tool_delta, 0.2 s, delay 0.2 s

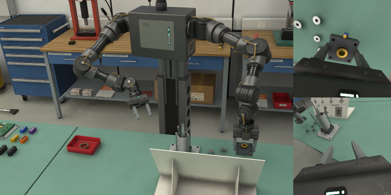R -67 891 1479, 31 50 -81, -93 0 -36, 58. L 402 949 1230, 0 100 0, 97 -1 -24, 74. Camera 1018, -3 47 88, 100 6 0

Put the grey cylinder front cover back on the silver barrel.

R500501500500500500500 L496411440500500500490
